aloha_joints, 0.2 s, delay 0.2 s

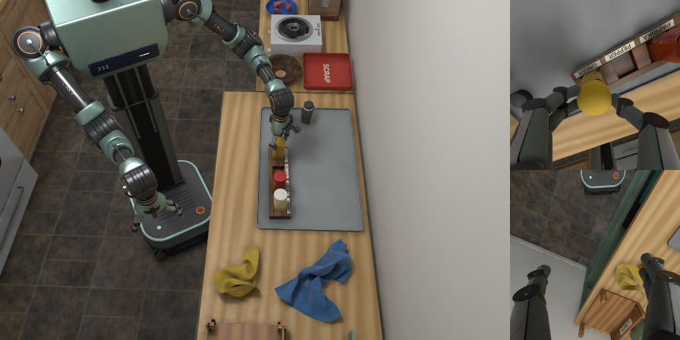R joints 46 -17 67 -13 -114 -83, 611 -99 1136, 0 0 -100, 0 100 0, 126, tips 0 -75 146, 12 74 147, -12 74 147. L joints -3 41 99 42 -94 128, 409 435 984, 0 -1 -100, 53 -85 1, 40, tips 0 29 145, 12 -28 146, -12 -28 146. Torso joints 911. Base. Camera 1279 -81 2309, -50 24 -83, 44 90 -1
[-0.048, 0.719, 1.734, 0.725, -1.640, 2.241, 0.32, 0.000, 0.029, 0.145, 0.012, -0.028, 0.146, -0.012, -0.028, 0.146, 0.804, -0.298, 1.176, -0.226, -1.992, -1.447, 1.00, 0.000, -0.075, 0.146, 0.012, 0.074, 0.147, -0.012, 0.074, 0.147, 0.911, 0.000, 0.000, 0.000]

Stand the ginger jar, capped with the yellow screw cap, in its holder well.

[-0.045, 0.711, 1.725, 0.715, -1.641, 1.753, 0.20, 0.000, 0.011, 0.139, 0.012, -0.014, 0.142, -0.012, -0.014, 0.142, 0.806, -0.299, 1.173, -0.226, -1.991, -1.446, 1.00, 0.000, -0.075, 0.146, 0.012, 0.074, 0.147, -0.012, 0.074, 0.147, 0.911, 0.000, 0.000, 0.000]
